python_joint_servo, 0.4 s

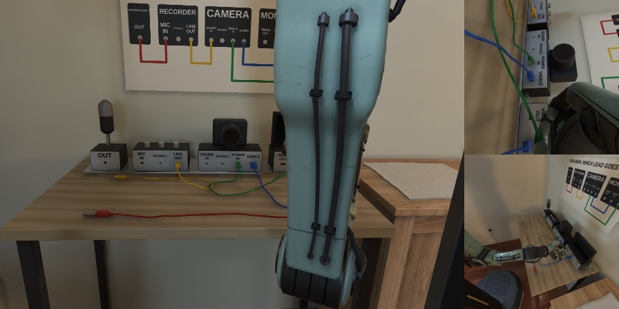R joints 93 11 107 38 -63 -90, 159 -627 873, -8 -75 -65, 95 -26 19, 0, tips 22 40 128, 27 67 131, 8 52 79, -13 49 71. Torso joints 565. Base. Camera 60 289 1163, 32 -90 -30, -94 -34 3
arm.servo_j([1.630, 0.193, 1.867, 0.665, -1.101, -1.572])
arm.gripper.move(0.000)
arm.move_thumb(0.022, 0.040, 0.128)
arm.move_index(0.027, 0.067, 0.131)
arm.move_middle(0.008, 0.052, 0.079)
arm.move_ring(-0.013, 0.049, 0.071)
torso.move(0.565)
base.move(0.000, 0.000, 0.000)

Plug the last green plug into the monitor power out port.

arm.servo_j([1.819, 0.390, 1.534, 1.091, -1.401, -2.010])
arm.move_thumb(0.024, 0.056, 0.120)
arm.move_index(0.027, 0.052, 0.122)
arm.move_middle(0.008, 0.053, 0.076)
arm.move_ring(-0.013, 0.050, 0.068)
